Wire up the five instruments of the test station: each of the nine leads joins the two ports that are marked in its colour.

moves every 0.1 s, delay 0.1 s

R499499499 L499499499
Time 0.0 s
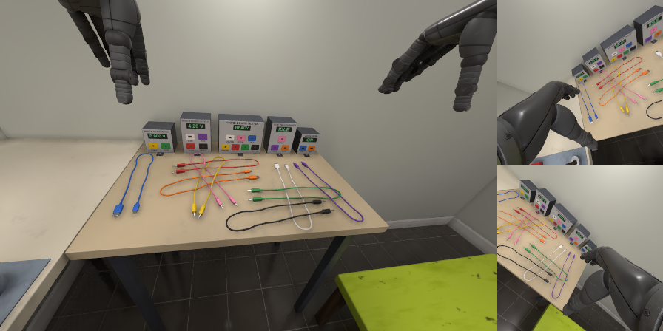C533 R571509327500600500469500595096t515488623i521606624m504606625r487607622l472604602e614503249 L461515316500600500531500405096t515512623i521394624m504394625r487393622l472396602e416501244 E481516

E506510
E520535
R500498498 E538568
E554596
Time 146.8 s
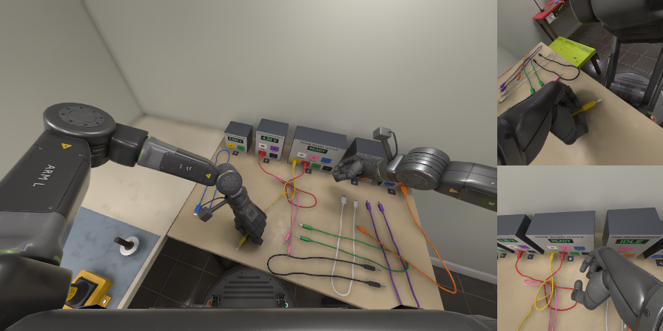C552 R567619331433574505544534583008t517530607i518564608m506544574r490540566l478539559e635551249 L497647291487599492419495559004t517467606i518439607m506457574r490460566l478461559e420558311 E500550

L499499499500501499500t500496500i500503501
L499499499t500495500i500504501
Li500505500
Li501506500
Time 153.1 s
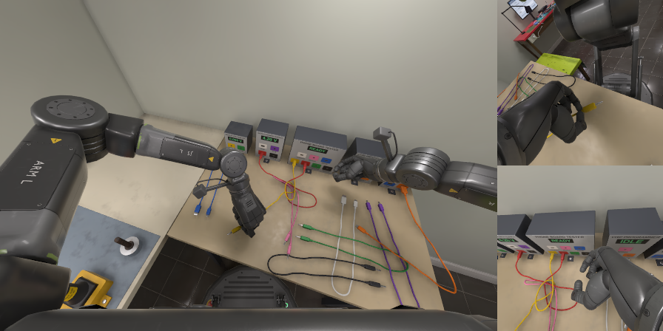C552 R567619331433574505544534583008t517530607i518564608m506544574r490540566l478539559e635551249 L494636297487599497443495582000t517462607i519447608m507455562r490457556l478458551e421554311 E500550

L493486516501520499500
L492487515500520500500
L492487515500520500500
L492487515500519500500
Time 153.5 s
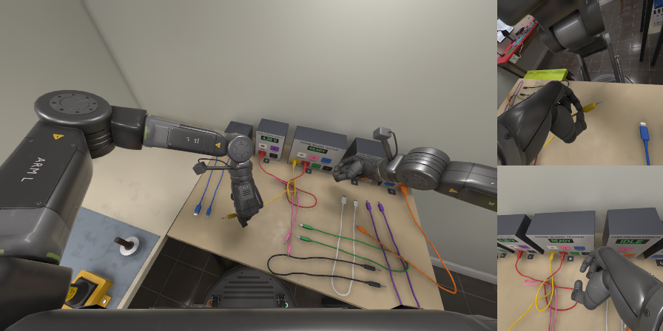C552 R567619331433574505544534583008t517530607i518564608m506544574r490540566l478539559e635551249 L492631303487599501466495594000t517462607i519447608m507455562r490457556l478458551e423553312 E500550

L493486515501519500500
L493487515501519500500
L492488515500520500500
L492488515500520499500
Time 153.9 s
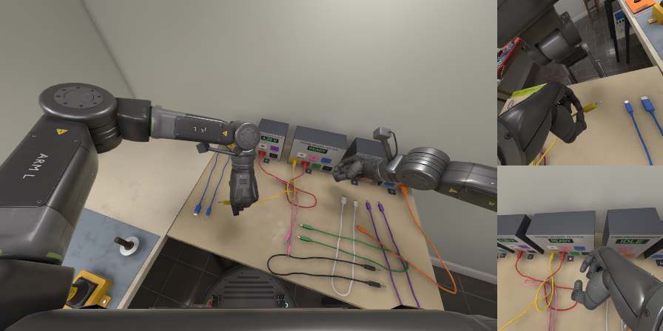C552 R567619331433574505544534583008t517530607i518564608m506544574r490540566l478539559e635551249 L488625310489599505497495600000t517462607i519447608m507455562r490457556l478458551e428549313 E500550

L492489516500519499500
L492490515501519500500
L492492515501519500500
L492493515500520499500
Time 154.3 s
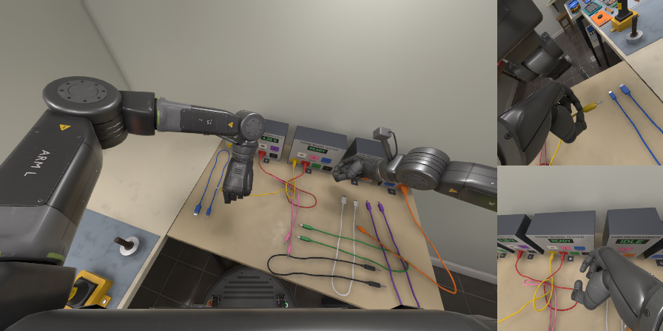C552 R567619331433574505544534583008t517530607i518564608m506544574r490540566l478539559e635551249 L485621317492599508526494597000t517462607i519447608m507455562r490457556l478458551e431547313 E500550

L492495515500520499500
L493496515500519500500
L493497516500519500500
L492498516500520500500
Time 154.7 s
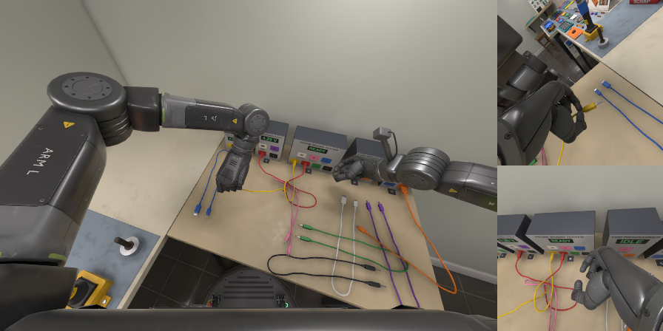C552 R567619331433574505544534583008t517530607i518564608m506544574r490540566l478539559e635551249 L483620324495599509552495585000t517462607i519447608m507455562r490457556l478458551e434546314 E500550

L492499515500520500500
L492501515500519499500
L492502515500519499500
L491503515500519500500
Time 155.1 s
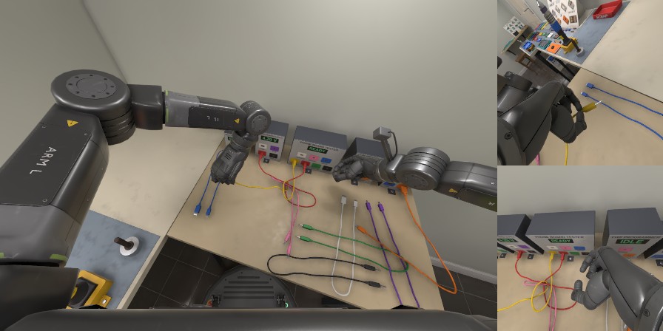C552 R567619331433574505544534583008t517530607i518564608m506544574r490540566l478539559e635551249 L480620331499600509574494567000t517462607i519447608m507455562r490457556l478458551e435545314 E500550

L492504515500519500500e504496500
L492506516500520499500
L493507516501520499500
L492507515500519500500
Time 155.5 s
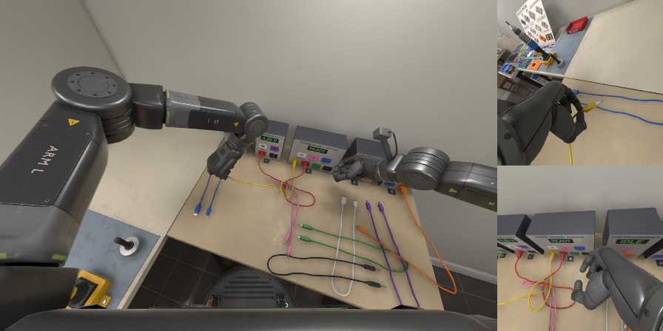C552 R567619331433574505544534583008t517530607i518564608m506544574r490540566l478539559e635551249 L477623338503600509590494543000t517462607i519447608m507455562r490457556l478458551e436544314 E500550

L492507515500519500500
L492507516500520500500
L492507515500520500500
L492507515500519500500
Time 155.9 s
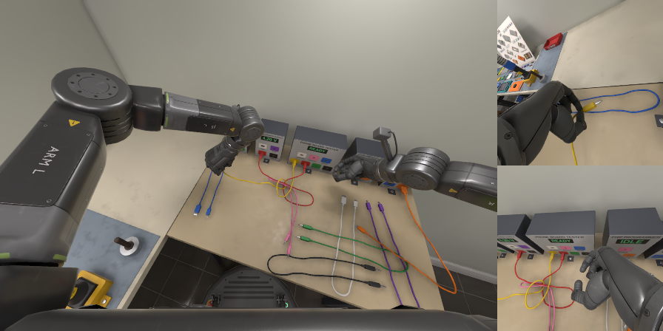C552 R567619331433574505544534583008t517530607i518564608m506544574r490540566l478539559e635551249 L474627345505600507599494516000t517462607i519447608m507455562r490457556l478458551e435545314 E500550

L493507515500519499500
L493507515500519499500
L493506514500518500500
L494505512500515500500
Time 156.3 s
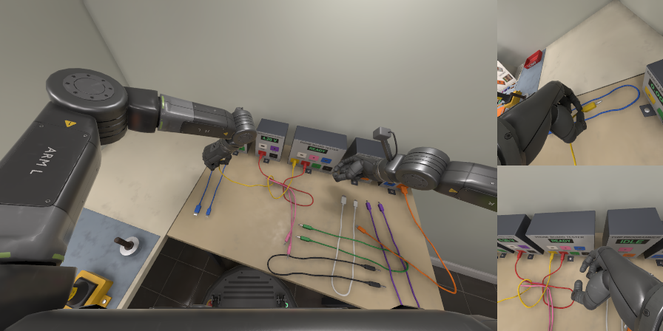C552 R567619331433574505544534583008t517530607i518564608m506544574r490540566l478539559e635551249 L472630351507600505600494492000t517462607i519447608m507455562r490457556l478458551e433545313 E500550

L495503508500511500500e493508500
L497502505500507500500e494509500
Le497506500
L499499500
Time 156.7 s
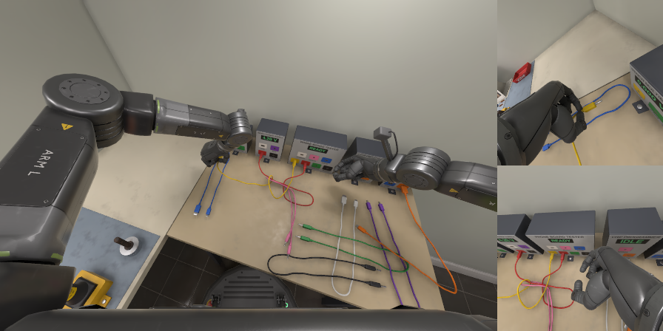C552 R567618331433574505544534583008t517530607i518564608m506544574r490540566l478539559e635551249 L471631354507600503597494478000t517462607i519447608m507455562r490457556l478458551e430547313 E500550

R499499499
hold
L499499500
L500503504
L502507509500501500500
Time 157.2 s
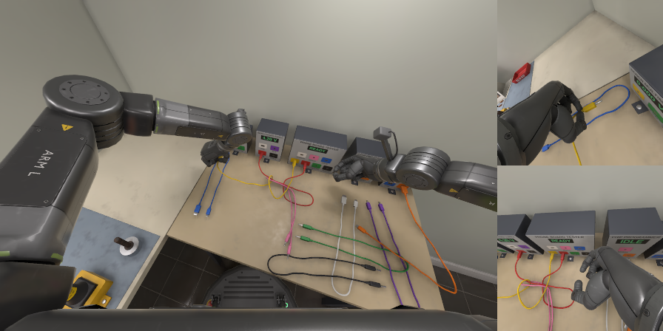C552 R567618331433574505544534583008t517530607i518564608m506544574r490540566l478539559e635551249 L471632355507600504597494478000t517462607i519447608m507455562r490457556l478458551e430548313 E500550

L505512516500502500500
L507515521500503500500
L507516522
L506513520500502500500t502491495i502508495
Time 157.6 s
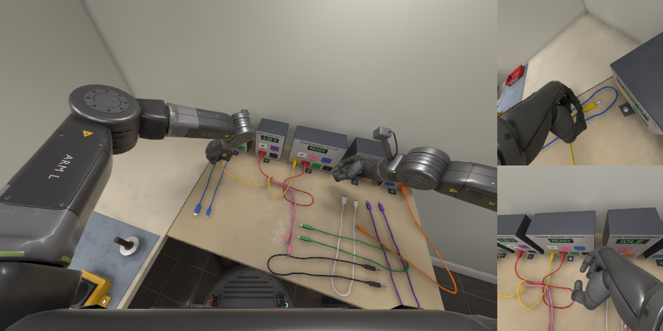C552 R567618331433574505544534583008t517530607i518564608m506544574r490540566l478539559e635551249 L473637362507600503597494475000t517462607i519447608m507455562r490457556l478458551e435552314 E500550

L504508516t502490494i502509494
L502503510t502491495i501508495
L501500505t501493496i499507496
hold
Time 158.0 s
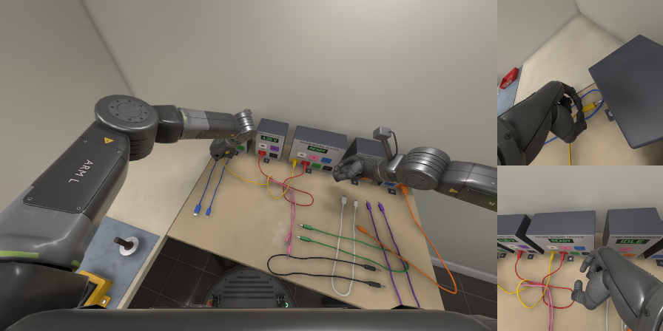C552 R567618331433574505544534583008t517530607i518564608m506544574r490540566l478539559e635551249 L475640368507600503596494474000t517462607i521448608m507455562r490457556l478458551e441557314 E500550

hold
hold
hold
L499499499500501499500
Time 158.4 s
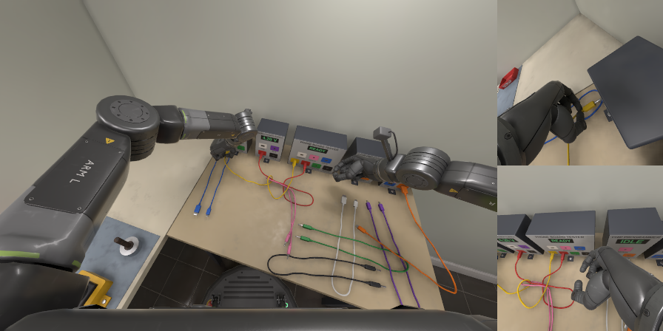C552 R567618331433574505544534583008t517530607i518564608m506544574r490540566l478539559e635551249 L475640368507600503596494474000t517462607i519447608m507455562r490457556l478458551e441557314 E500550

L499499499500503499500
L499498499500504500500
L499498499499504500500
L499499499499504499500
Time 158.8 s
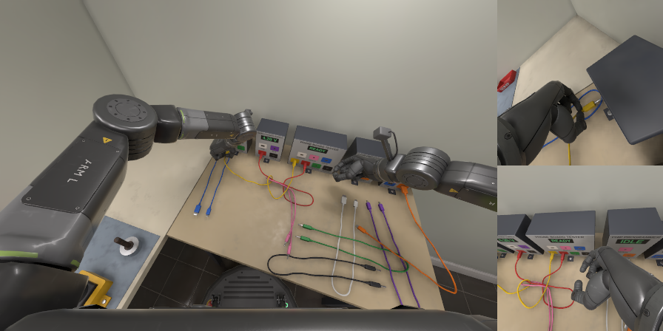C552 R567618331433574505544534583008t517530607i518564608m506544574r490540566l478539559e635551249 L475640368508600502595493469000t517462607i519447608m507455562r490457556l478458551e440556314 E500550

hold
L499499499500501500500
hold
hold
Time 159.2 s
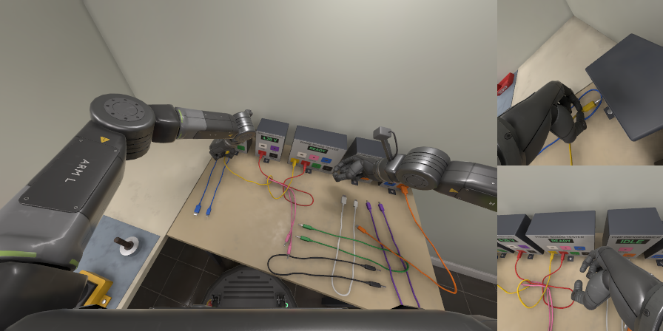C552 R567618331433574505544534583008t517530607i518564608m506544574r490540566l478539559e635551249 L475640368508600501594493467000t517462607i519447608m507455562r490457556l478458551e440556314 E500550

L500499503
L501499505
L502499505
L501499504
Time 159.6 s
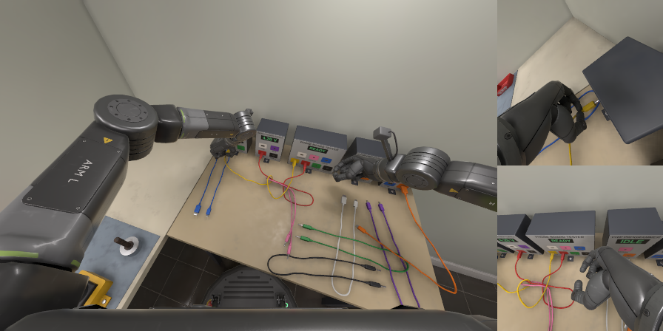C552 R567618331433574505544534583008t517530607i518564608m506544574r490540566l478539559e635551249 L475640370508600501594493467000t517462607i519447608m507455562r490457556l478458551e441557314 E500550

L500499503
L500499503
L500499503
L501498503
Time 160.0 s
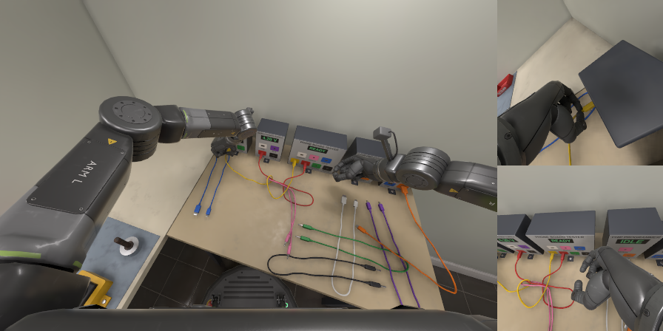C552 R567618331433574505544534583008t517530607i518564608m506544574r490540566l478539559e635551249 L476640371508600501594493467000t517462607i519447608m507455562r490457556l478458551e442557314 E500550

L500498502500500500500t502491495i502508495
Lt502490494i502509494
Lt502488494i501511493
Lt502487492i501512491
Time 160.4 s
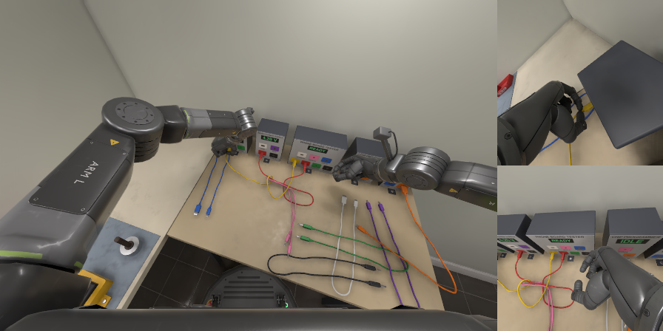C552 R567618331433574505544534583008t517530607i518564608m506544574r490540566l478539559e635551249 L476640372508600500594493467000t517462607i520447609m507455562r490457556l478458551e443558314 E500550

L500498501t503485491i502514490
L501498503
L501497506
L502497508
